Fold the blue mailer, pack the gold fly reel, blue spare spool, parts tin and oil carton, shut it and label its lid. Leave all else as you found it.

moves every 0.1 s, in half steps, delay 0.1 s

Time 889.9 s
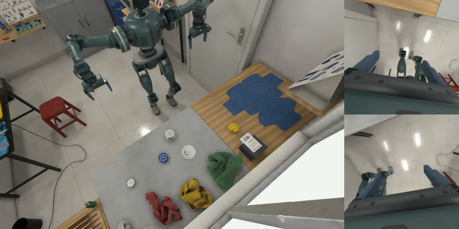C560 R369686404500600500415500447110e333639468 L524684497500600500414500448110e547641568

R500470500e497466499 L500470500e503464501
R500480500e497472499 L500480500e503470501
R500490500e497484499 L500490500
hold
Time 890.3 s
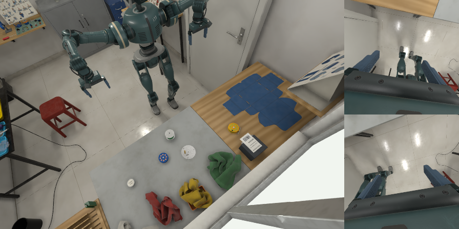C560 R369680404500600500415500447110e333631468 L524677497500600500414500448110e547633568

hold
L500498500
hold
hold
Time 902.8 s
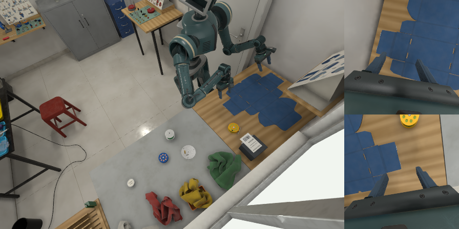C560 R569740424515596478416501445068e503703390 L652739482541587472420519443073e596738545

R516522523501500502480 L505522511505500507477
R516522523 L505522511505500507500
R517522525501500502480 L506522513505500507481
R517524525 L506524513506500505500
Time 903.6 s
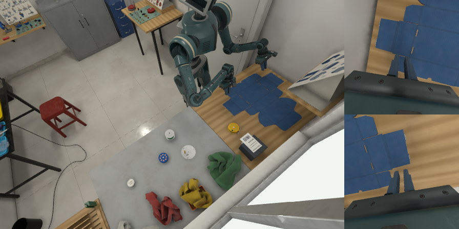C560 R577750435514597480416500446011e513711398 L655749487532592479418515444013e597738547

R532560546501500502500 L512556525510500510500
R534566550501498502500e536526538 L516570530511500512500
R532564546503498501500e533522538 L519574531511500512500
R519540528 L512546521
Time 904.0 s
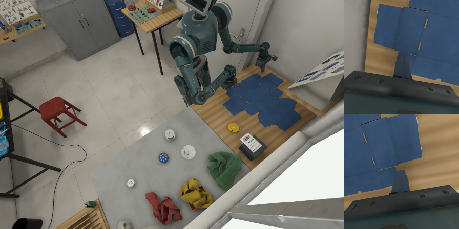C560 R584763444512597481416500445000e521717405 L658762492524596485417513445000e597738550

R505514511 L503514508501500502500
R500500500500500500500
hold
hold
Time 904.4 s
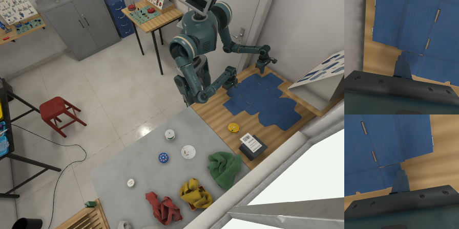C560 R586768448512598482416500445000e523719409 L659768495521597488417511446000e597738551

R494520487508500504500 L517528510504500509500
R488540475513500508500 L532552519508498516500
R494542480513500508500 L525548515509498513500
R499534496509500506500 L507534503508498509500
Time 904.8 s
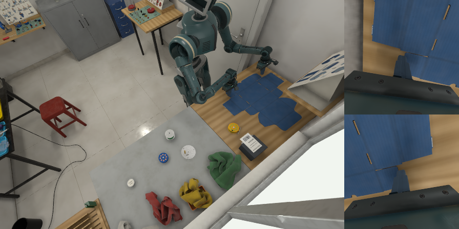C560 R585772445509599487416500445000e520719407 L663773497515598491417508445000e600737550

R507518507505500504500 L491518494500500510500
R515506511 L486506490493500512500
R514504510 L487504492494500509500
R509500506501500497500 L492502496
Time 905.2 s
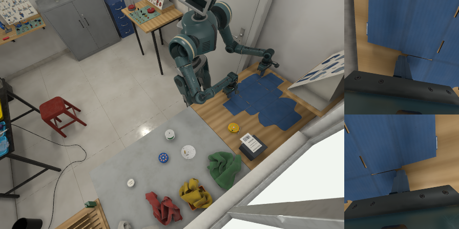C560 R586776445505599491416499445000e521720409 L663778496508599492417502445000e602736548

R509492506498500494500 L492492496497500499500
R509480506497500492500 L492482496497500495500
R510470508494500492500 L491474494498502489500
R513468508493500490500 L490472492498502487500
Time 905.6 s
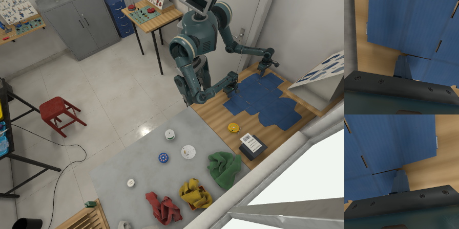C560 R586775445506599489416499445000e521720409 L663776496509599491417502444000e601736549

R515468511493498490500 L486472490495502486500
R518468512493498493500e523490501 L481472486494502487500
R523468516493500493500e528490505 L477474484493502493500
R528470520493500490500e530494511 L470476481491502497500
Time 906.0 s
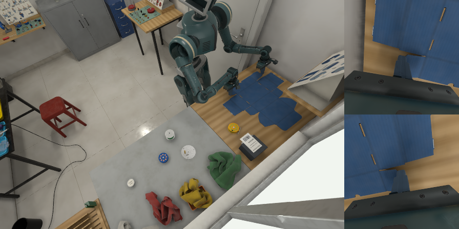C560 R588768446510598483416499445000e524718409 L661769495521597489417511445000e598737551

R536478524500500486500 L464482476487502506500
R540488526506500481500 L460492474484502516500
R542498527511500478500 L455504470481502522500
R542500527516500474500 L455504470484500526500
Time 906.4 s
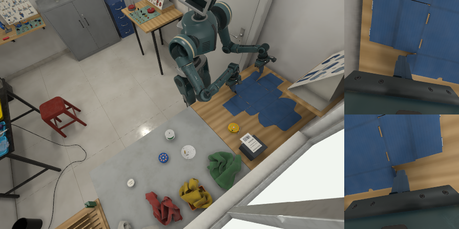C560 R594763451519596481417505445000e528718411 L655764491518596481417505445000e595739551

R541502528518500473500 L455506470486500526500
R540508526517500476500 L458510473486500526500
R541516525516498484500 L460516474488502525500
R539522525515498490500e506506513 L461524475493502524500
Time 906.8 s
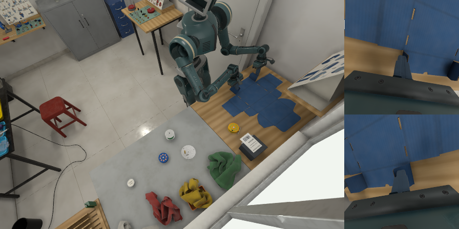C560 R603764457536593493420527447000e526721412 L645765485500595470418483446000e592740546

R535526522512498497500 L465528478496502522500
R531528520509496503500 L469530480499502520500
R524526517508496504500 L476528483503504512500e491502480
R519522514507498503500 L481522486505504507500
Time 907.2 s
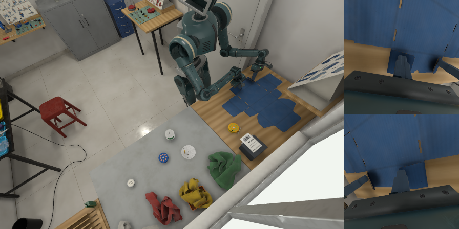C560 R611770462538592503421534448000e529722416 L638771480483593467421467448000e590741542

R511516509504498502500 L486514490504502502500
R504506502499498503500 L496506498
R489480491487502506500 L515480507500498486500
R476454475474506508500 L533454514497494471500
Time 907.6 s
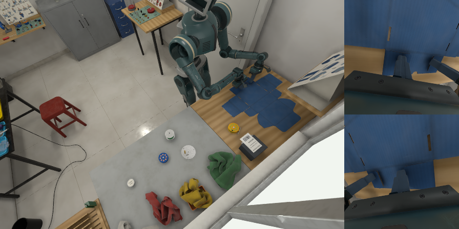C560 R614772464536593506422534448000e531722419 L635774478480593470421466449000e589741540

R480450456467506508500 L548450503495494465500
R490466436466504511500 L562464484496496466500
R502486414475502512500e514468474 L578484466501498473500
R508502398485502513500e501468466 L589498454505498479500
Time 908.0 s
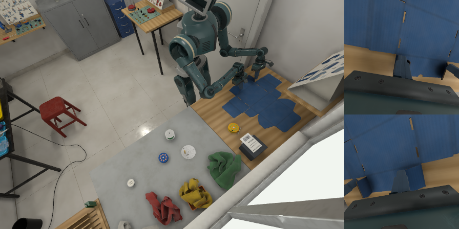C560 R610763455530594484418516445000e535718416 L645765478504594467417484446000e590741543

R506508392490500510500e487474463 L595504452506498484500
R502510392493500507500e477480463 L599508457505500487500
R498510395495500506500e475482464 L599508461505500489500
R498510395495500503500e474482465 L598508462505500489500
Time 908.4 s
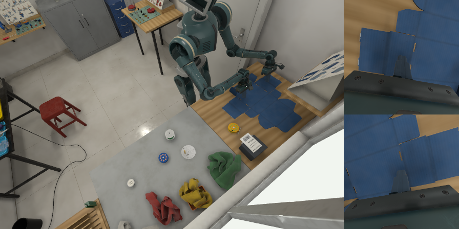C560 R611764432522594475417505445000e533712408 L665766468516594471416497445000e603734533

R497510393495500503500e474482469 L599508461505500489500
R496508401495500503500e480482475 L592508464505500489500
R497504439 L556504476
hold
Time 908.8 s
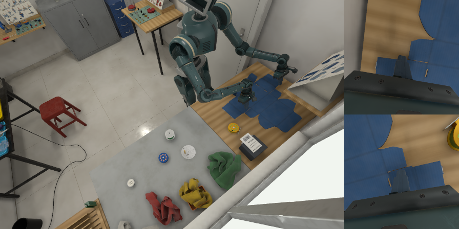C560 R610766409519594472417500445000e528708402 L687768460523594475416506446000e617721522

R500500500 L500500500
hold
hold
R500500500
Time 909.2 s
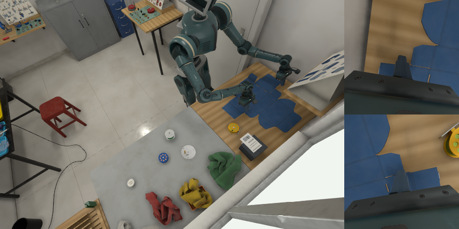C560 R610766406519594472417500445000e528708401 L689768459524594475416507446000e618720520

hold
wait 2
R496522476500496500500 L488524489500494500500
R491542455500492500500 L476546480500490500500
R492544467500492500500 L482548484
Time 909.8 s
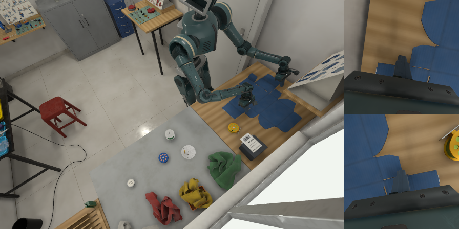C560 R610770403519594472418500443000e527708401 L687771457524594475418506443000e617720520

R499534491 L493534493
R507518507 L492518496496500505500
R513506513 L487506492492500510500
R514504510 L486506490494500509500
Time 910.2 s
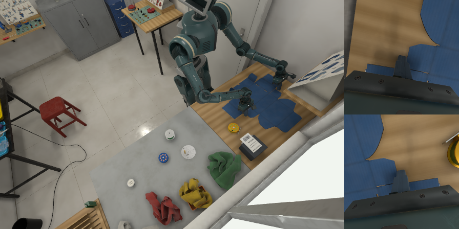C560 R610775401520594472419500441000e526710402 L685777455523594474419504442000e615721518

R510502508 L491504494
R509492506 L493496493
R509482506 L491484494502500499500
R510472508 L491474494504500495500
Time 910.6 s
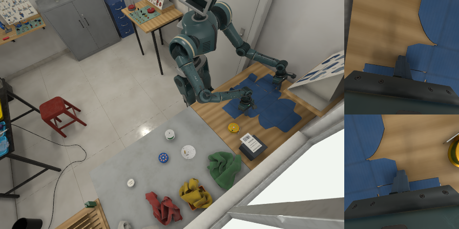C560 R610774401519594471419499441000e527710402 L684776455522594473419502441000e615721518

R511468509 L490472492505502494500
R514470510 L487472487505502494500
R516470513 L483472485504500495500
R522468519 L479474483501500497500
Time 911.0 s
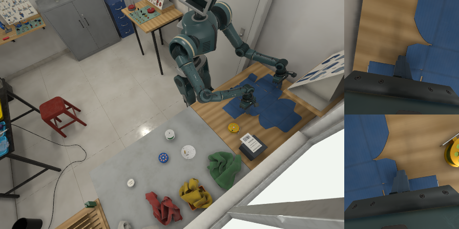C560 R612768402519594471419499441000e528708401 L683770454528594478419510442000e614722518

R527472522502500496500 L472476480498502501500
R534480525506500491500 L466482475492502510500
R539488529511500485500e511496505 L461492471488500518500
R543500531517498479500 L456506467485500525500
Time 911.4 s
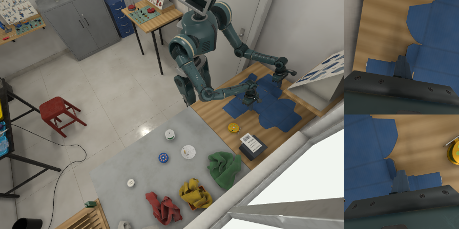C560 R617762406523594474419504442000e531706402 L678763451526593475419507441000e612723517

R541500528517500476500 L459506468484500526500
R539502529517500476500 L457504469483502524500
R540508531516500477500 L460508469481500522500
R538518527514500481500 L461518471484500523500
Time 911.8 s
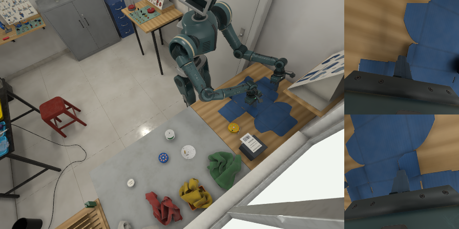C560 R626763412539591486422525443000e531708404 L669765444508593464420485442000e610723515

R534524525510500486500 L465524473485500520500
R531526525 L468526478489500515500
R527528522 L469528480491500511500
R525524519 L476526483495500506500
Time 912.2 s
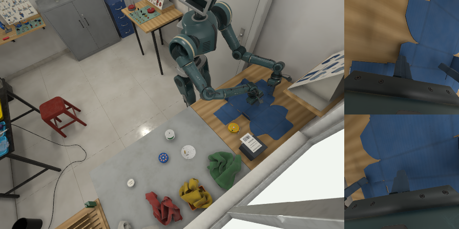C560 R634768418546588491424534445000e533712409 L661770438496589455423468444000e607724513

R519520514 L481522486
R510516508 L489514491
R501506502499500503500 L496504498502500499500
R488472489496500512500 L517472510510500490500
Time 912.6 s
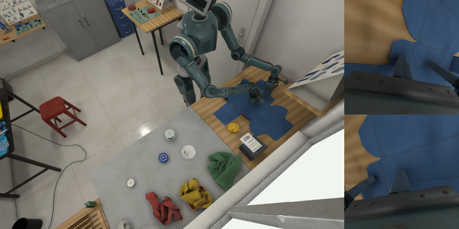C560 R637772421546588491424534445000e538713414 L657774436494588454424466445000e605725512

R474442476491498523510 L531444520521502485510
R477444477499496530508 L528444517528504491508
R486460483508496533512 L520460508530504499510
R490470485513496533500 L518470505533504502500
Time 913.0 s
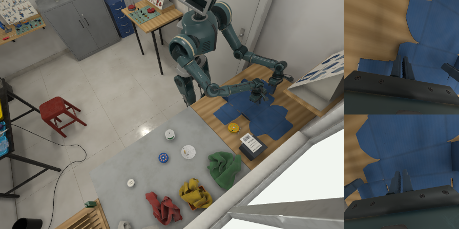C560 R633762416530595490420519443006e541707411 L662764439500595468421481442006e609721510

R488472482513494533516 L517470508536504502518
R480480470511496534500 L523478523533504499500
R475488459507498532500 L531488535531502496500
R481496472504498519500 L524498527521500498500
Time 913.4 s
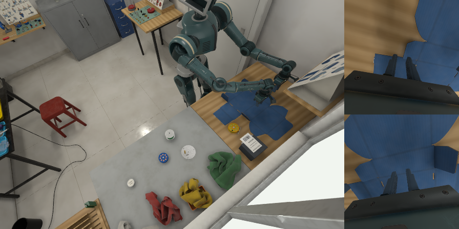C560 R629757411506600499419504442024e550699414 L667759442500600493419496442024e616707502

hold
R499500498
hold
R498500497499502498490 L500502500499500498493
